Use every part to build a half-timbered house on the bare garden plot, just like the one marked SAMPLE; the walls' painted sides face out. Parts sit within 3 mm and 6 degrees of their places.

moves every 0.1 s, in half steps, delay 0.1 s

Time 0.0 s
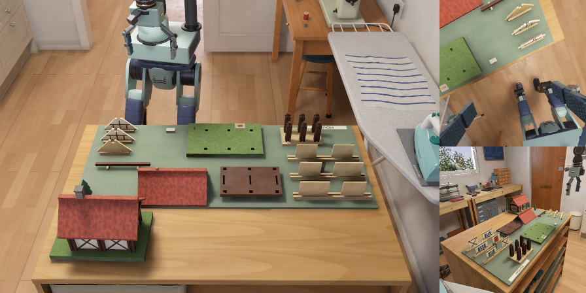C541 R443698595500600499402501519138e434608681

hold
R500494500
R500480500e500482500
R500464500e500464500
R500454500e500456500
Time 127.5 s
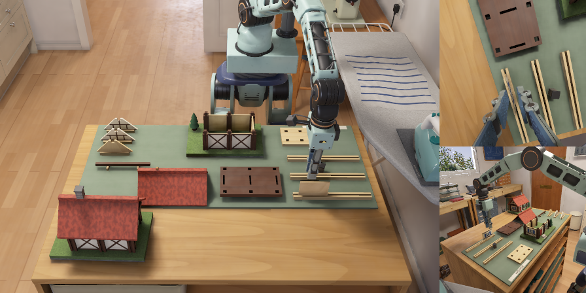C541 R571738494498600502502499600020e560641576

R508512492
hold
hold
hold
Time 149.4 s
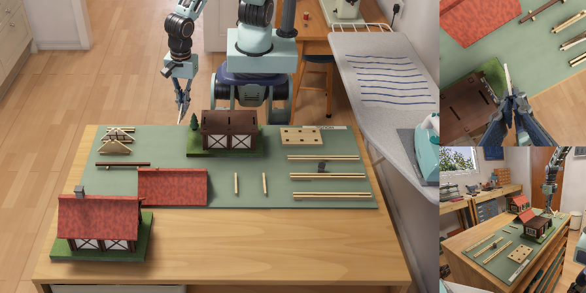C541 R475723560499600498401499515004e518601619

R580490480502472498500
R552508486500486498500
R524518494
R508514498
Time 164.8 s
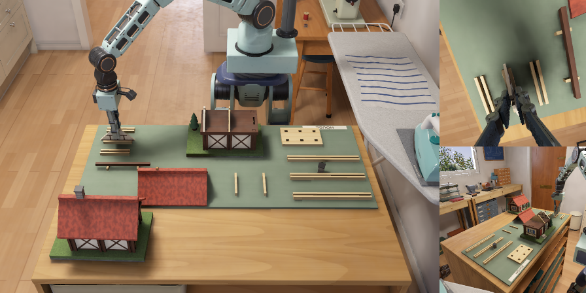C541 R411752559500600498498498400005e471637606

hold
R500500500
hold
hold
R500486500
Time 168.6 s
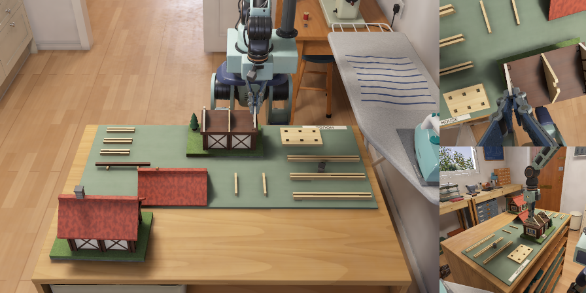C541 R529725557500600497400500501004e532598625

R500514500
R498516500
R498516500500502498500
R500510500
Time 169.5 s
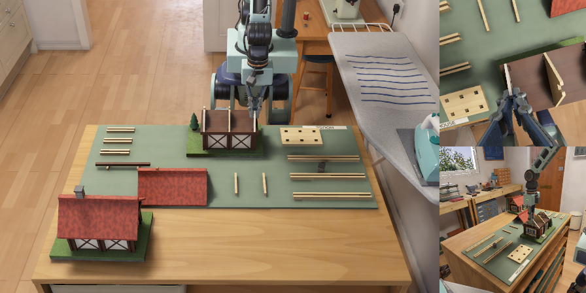C541 R529729557500600498400500502004e532599622

hold
hold
hold
hold
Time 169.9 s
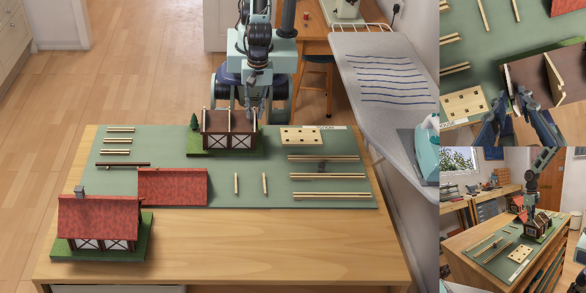C541 R529729557500600498400500502024e532599622

hold
hold
hold
R500484500
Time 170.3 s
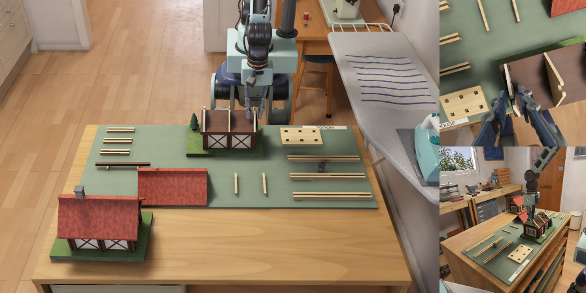C541 R529729557500600498400500502024e532599622

R500464500
R498444500
R492434498
R462432490500504500500
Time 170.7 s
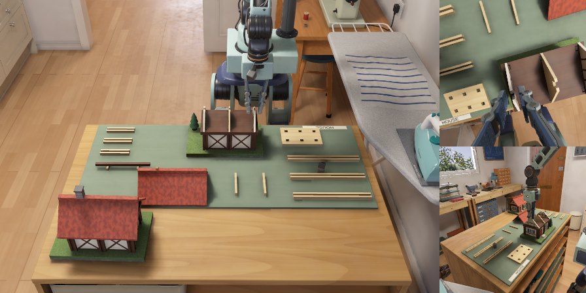C541 R529720557500600497400500502024e532596629

R430444482500510500500
R404476476500522500500
R390508472502534500500
R386528470502544500500
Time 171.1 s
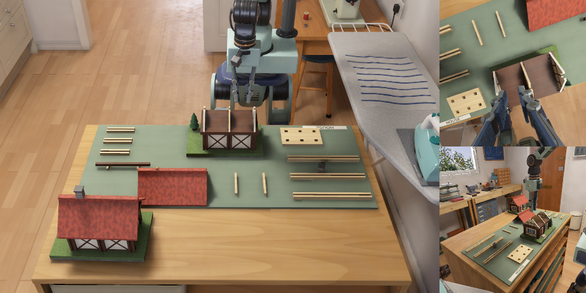C541 R512711553499600497401500514024e528597626

R388536472500550500500
R392538474498552502500
R390540474500552502500
R390540472500552502500
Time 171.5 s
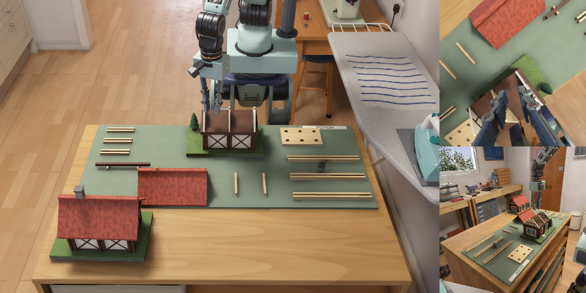C541 R488719546499600499413500549024e520604612

R390540472500552502500
R392540474498554502500
R392540474498554502500
R392538472500552502500
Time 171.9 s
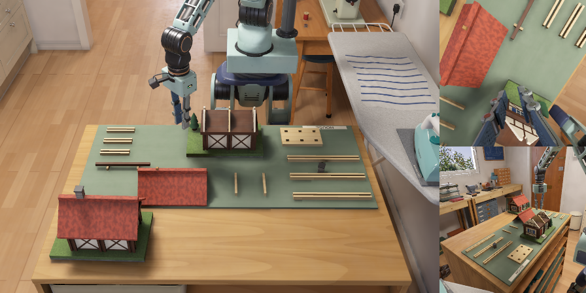C541 R464728540499600500439500580024e510615598

R390538472500552502500
R390540472498552502500
R392540472498552502500
R392540472500546502500
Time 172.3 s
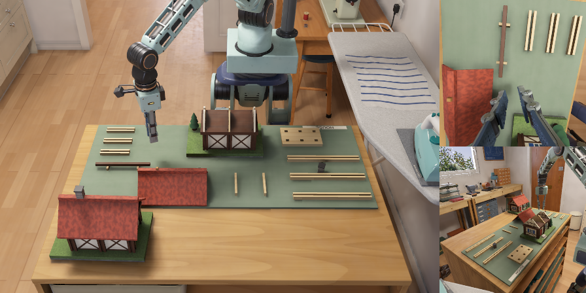C541 R437737533499600501480499598024e497632587

R396540472498538502500
R406544478498526502500
R426546482498514502500
R454542486498506502500
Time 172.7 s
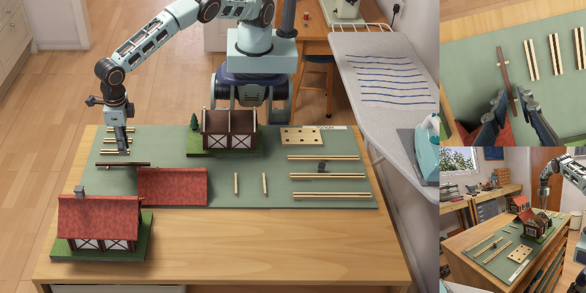C541 R419745528499600502500498600024e482655583

R480532492
R494516496
hold
hold
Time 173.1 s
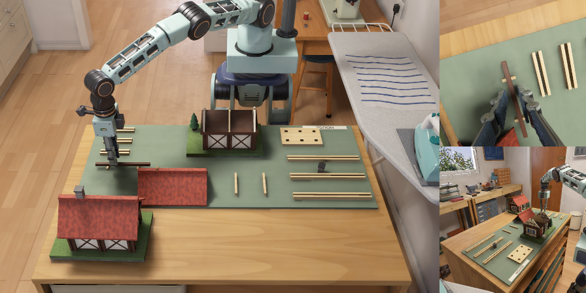C541 R414751527499600501501499600024e479661583

hold
R502512500
R500528500
R500532500
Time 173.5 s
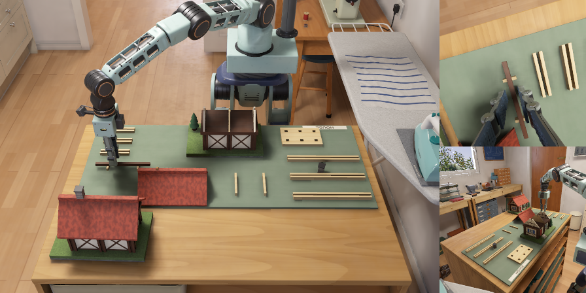C541 R414753527499600501501499600024e479662582

R500524500
R500514500
hold
hold
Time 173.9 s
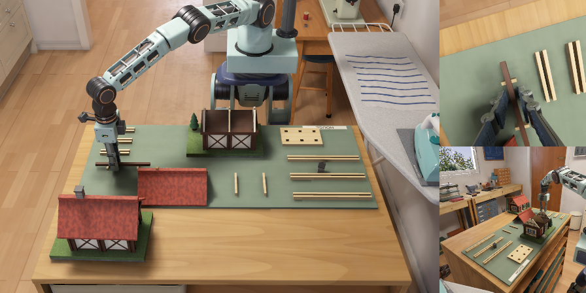C541 R414757527499600501501499600024e479664582

hold
hold
R500500500500500500476
hold
hold
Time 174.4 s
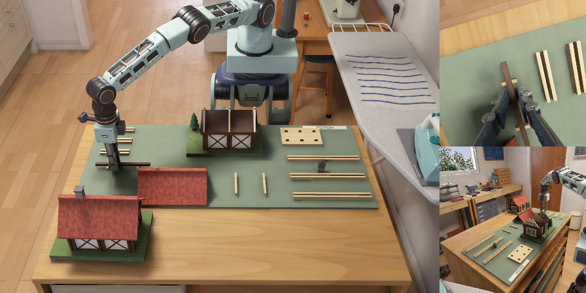C541 R414757527499600501501499600012e479664582

hold
hold
hold
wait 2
R504482502
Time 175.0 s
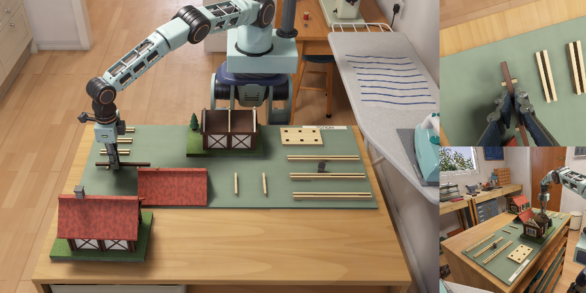C541 R414757527499600501501499600009e479664582

R512464504
R536448512
R562442520
R586440528
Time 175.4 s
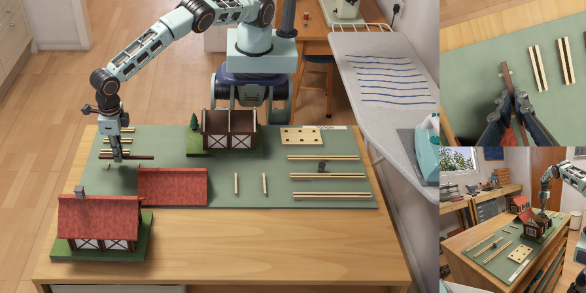C541 R422747529498600500501500600009e486648583

R600446534
R608450536
R608450536
R608450536
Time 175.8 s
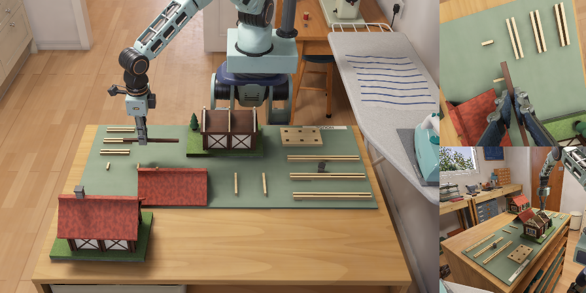C541 R444736537498600500501501600009e503625589

R606450536
R606450536
R606448536
R606448536
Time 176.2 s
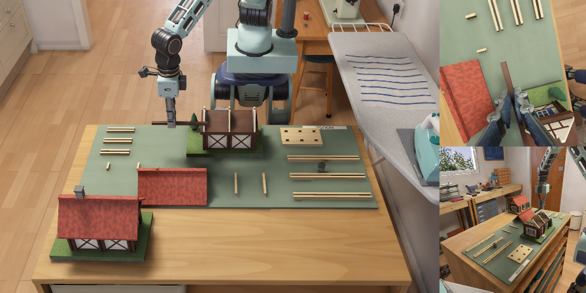C541 R467725545498600500501501600009e519610602

R608450536
R606456534
R606462534
R594488532
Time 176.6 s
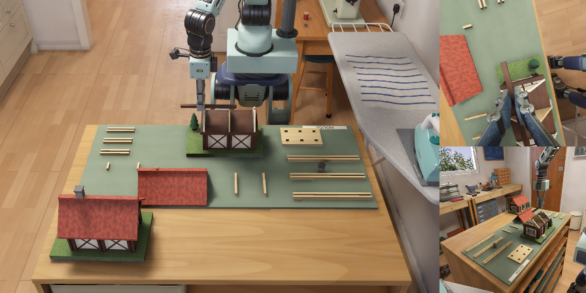C541 R491715553498600500501500600009e529600619

R578516526
R546530514
R518530504
R504520500
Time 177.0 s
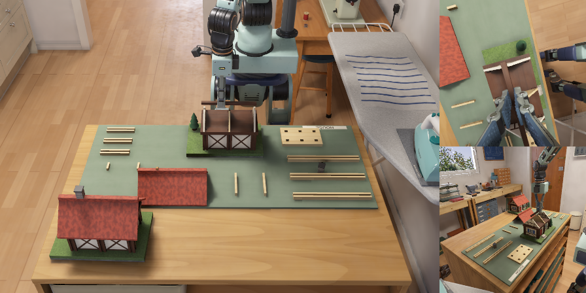C541 R502720557499600501502499600009e532599622

hold
hold
hold
R500504500
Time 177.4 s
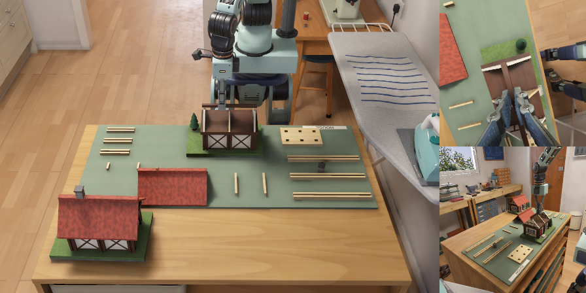C541 R502721557499600501501499600009e532599621

R500508500500498500500
R500512500
R500514500
R500516500
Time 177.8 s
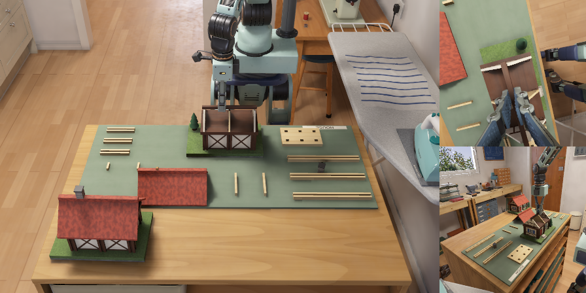C541 R502723557499600501501499600009e532599620

R500516500
R500510500
hold
hold
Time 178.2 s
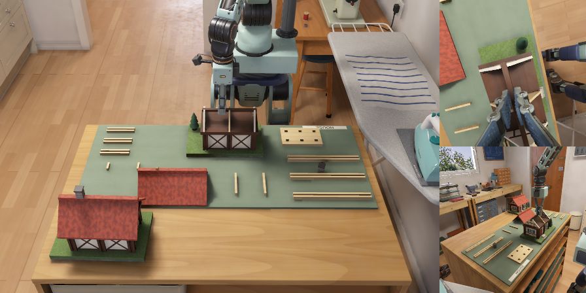C541 R502725557499600501501499600009e532600619

R500500500500500500519
hold
hold
hold
hold
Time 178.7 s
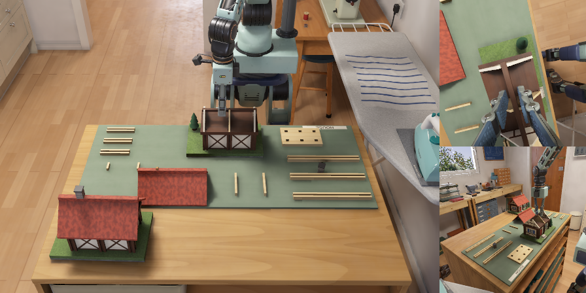C541 R502725557499600501501499600028e532600619

hold
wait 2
R500482500
R498460498
R494432490
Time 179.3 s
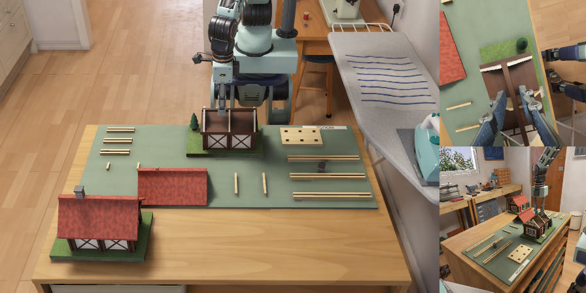C541 R502721557499600500501500600028e532599621

R484420476
R462450446
R440496418
R430532402502502500500
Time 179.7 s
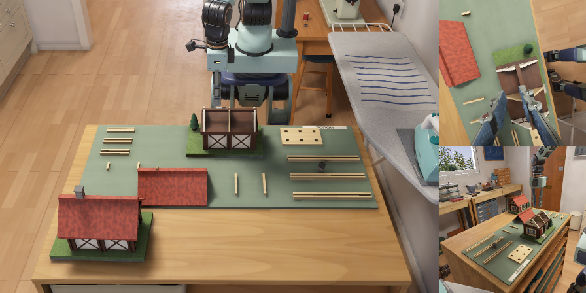C541 R494711546499600501501500600028e530601616

R430548402
R432552406
R432550406
R430552404
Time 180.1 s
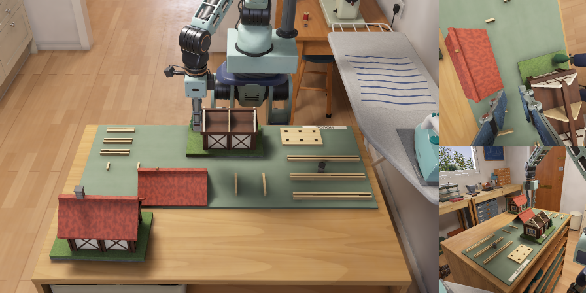C541 R480721525499600502501498600028e523616592

R432552404
R438548412
R444544424
R464538450
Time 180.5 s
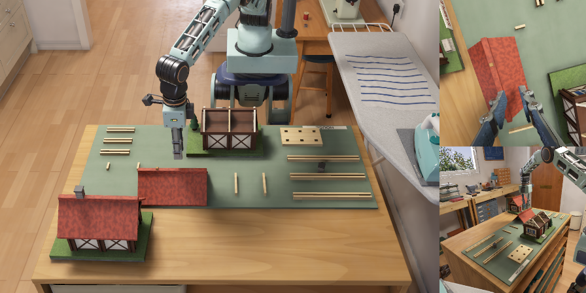C541 R466731506499600502501498600028e512637577

R482530474
R494516490
hold
hold
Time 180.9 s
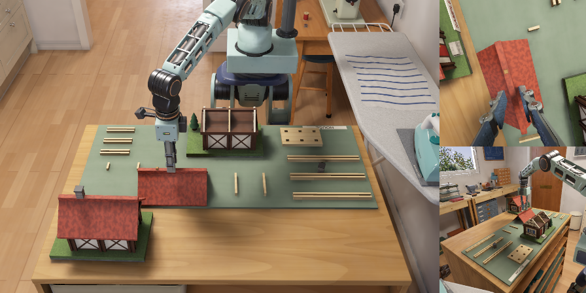C541 R464735503499600501501499600028e509643574

hold
R500512498
R498526498
R498528500
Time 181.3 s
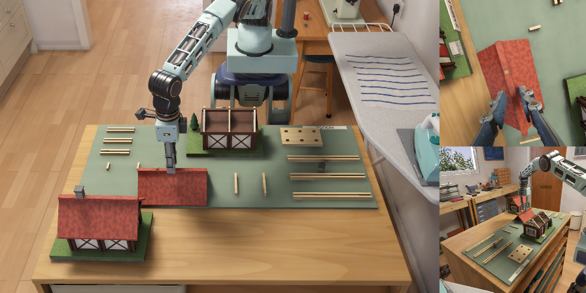C541 R464738502499600501501499600028e509644574

R500522502
R500512500
R500506500
R500500500
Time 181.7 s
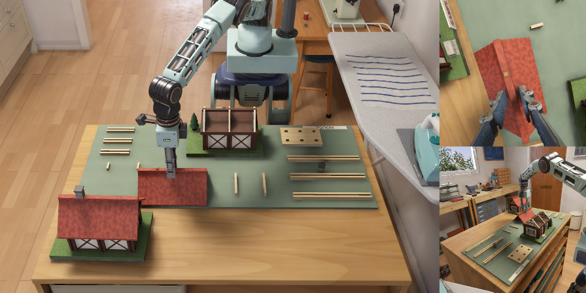C541 R464741502499600501501499600028e509645573

hold
hold
hold
R500500500500500500472
hold
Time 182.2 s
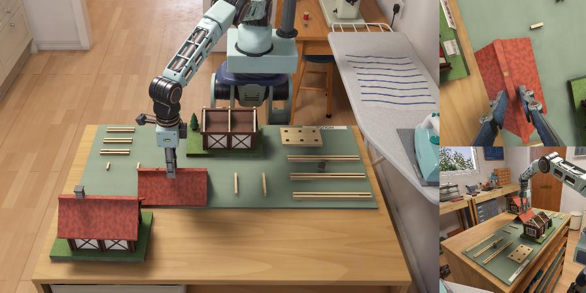C541 R464741503499600501501499600027e509645573

hold
hold
hold
hold
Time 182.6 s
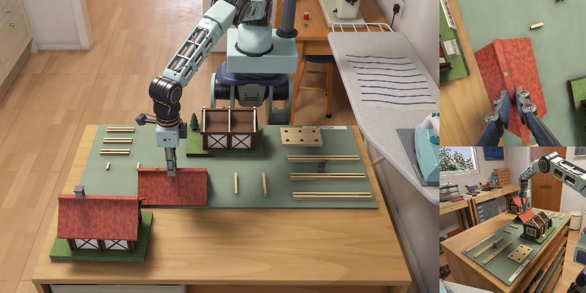C541 R464741503499600501501499600013e509645573

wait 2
R500484500
R500466500
R502438502
R506416508
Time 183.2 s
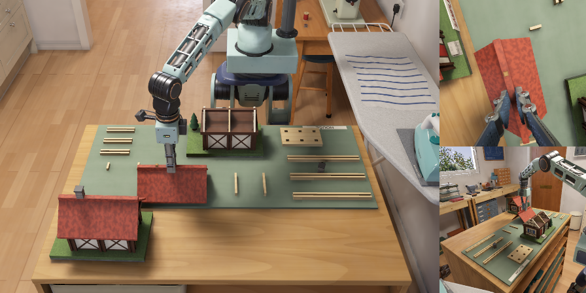C541 R464734503499600501501499600013e509642575

R512398516
R522392526
R534396540
R546410552
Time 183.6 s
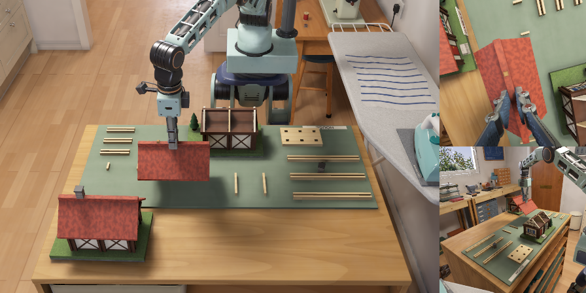C541 R469711508499600500501500600013e514628583

R558432568
R566454580
R572472586
R576486590
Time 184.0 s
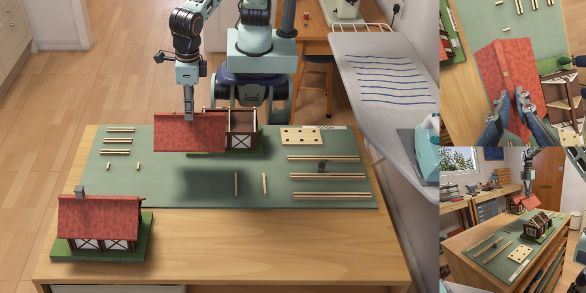C541 R482700525498600500501500600013e525610600

R574492590
R574494590
R574502588
R572514586
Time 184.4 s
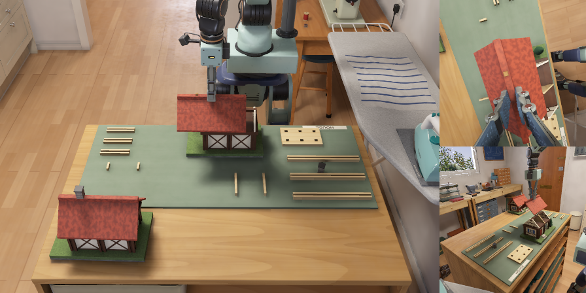C541 R498699545498600500501500600013e531599621

R560532572
R542546550
R522544526
R508534510
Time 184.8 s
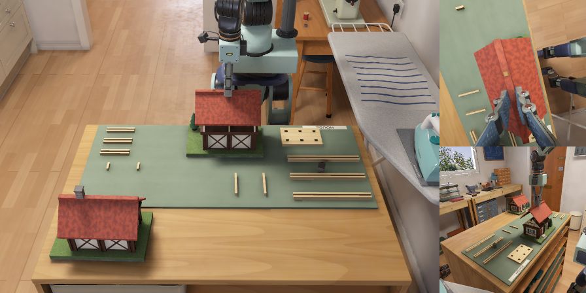C541 R508709557499600501501499600013e533596630

R502518502
hold
hold
R500502500
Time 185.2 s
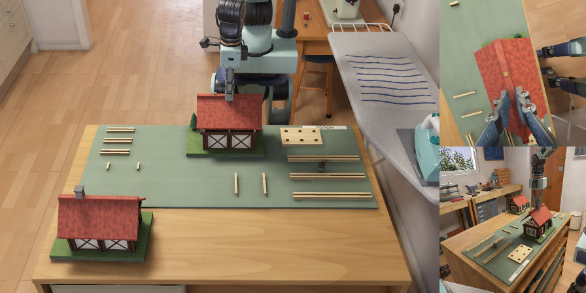C541 R508710557499600501501499600013e533596629

R500506498
R500510498
R500514500
R500518500
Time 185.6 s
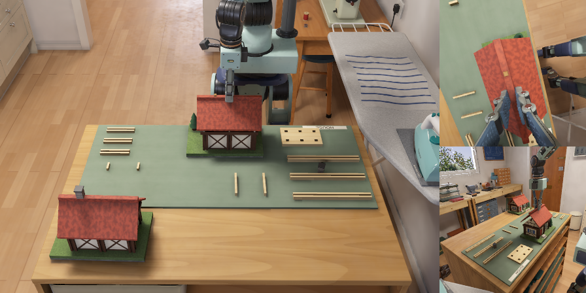C541 R508712557499600501501499600013e533597628

R500522500
R500524500
R500520500
R500512500
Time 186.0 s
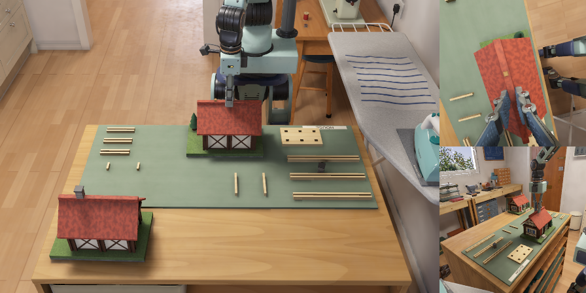C541 R508717557499600501501499600013e533598625

hold
hold
R500502500500500500512
hold
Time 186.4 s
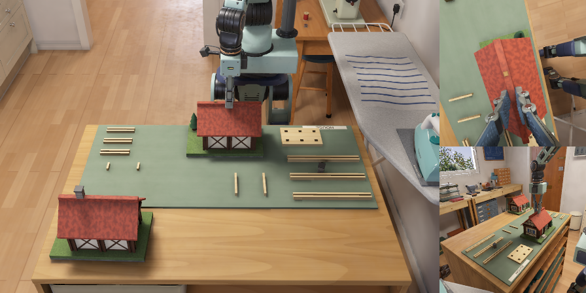C541 R508718557499600501501499600014e533598624

hold
hold
hold
hold
R500484500500500500510
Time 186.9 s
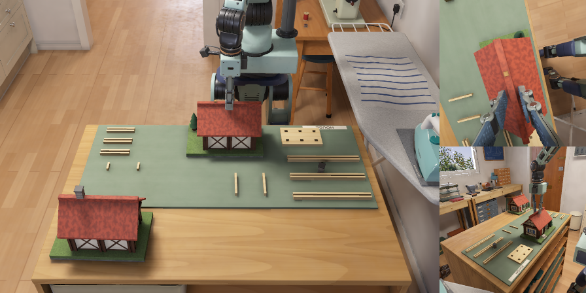C541 R508718557499600501501499600025e533598624

R502464500
R504440498
R512426494
R540436482
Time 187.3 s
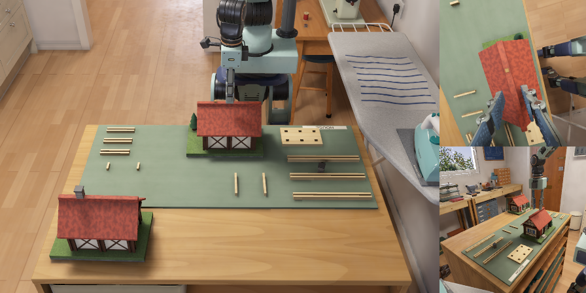C541 R509706557499600500502500600035e533596631

R568462468500496500500
R586506458502484500500
R592540456502470500500
R594556456500456500500
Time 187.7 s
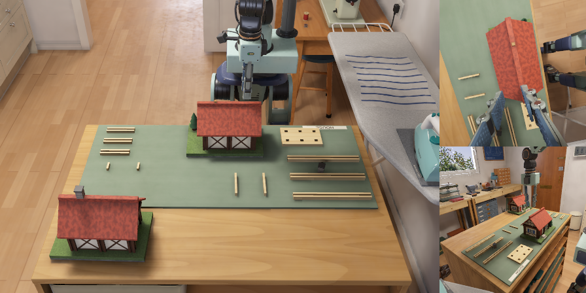C541 R526705549498600501490498599035e536597627

R594558458498446498500
R592558458498440498500
R592556456500440498500
R592556456500440500500
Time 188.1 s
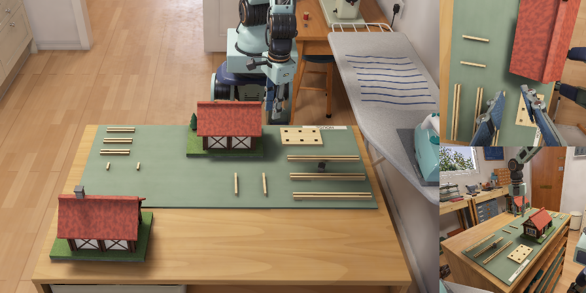C541 R547718540498600501449498586035e543602614

R592556458498440500500
R592556458498440498500
R592556458498442498500
R592558456498450498500
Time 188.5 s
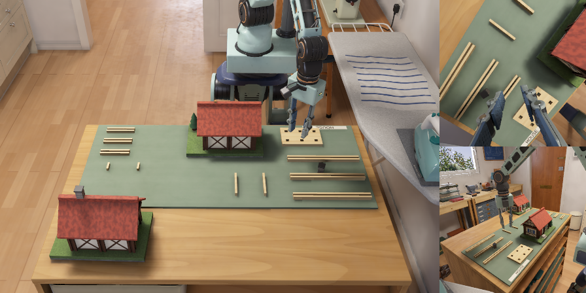C541 R568730531498600500416498554035e550611601

R586558460498462498500
R568562470500476498500
R544566480
R520552488
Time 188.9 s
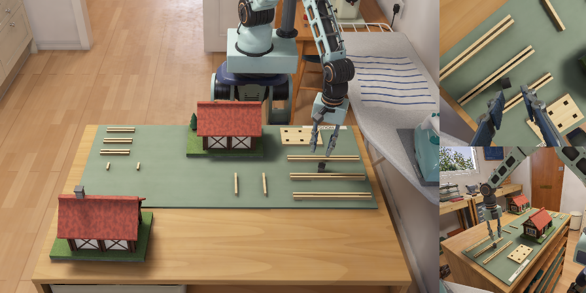C541 R583744524498600500407498537035e558622590

R506534496
R500516500
R500506500498500500500
hold
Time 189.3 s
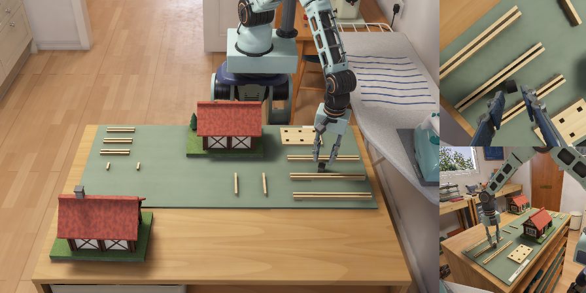C541 R584749524499600499407499537035e559625588

hold
hold
hold
R498514498
R498530498
